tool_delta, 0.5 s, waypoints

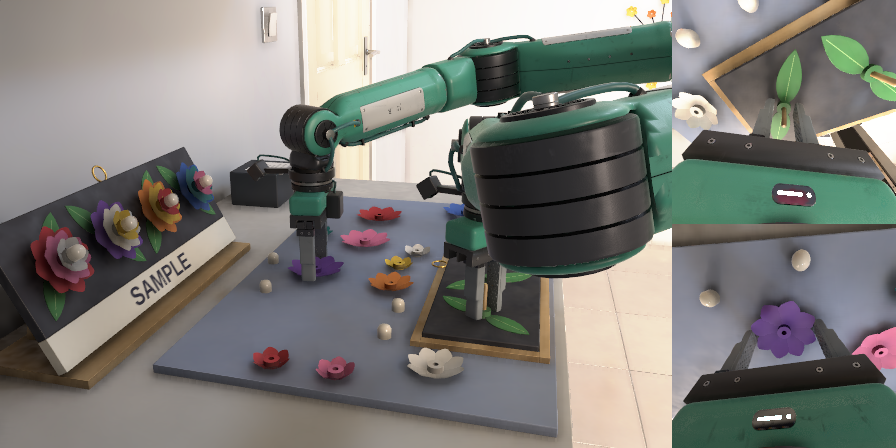R -40 389 949, 1 100 -1, 18 1 98, 81. L 185 377 763, 0 100 -1, 79 1 61, 27. Base. Camera 418, -1 33 95, 100 2 0

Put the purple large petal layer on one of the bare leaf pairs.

R484498474500500501498 L500500477 B500500500
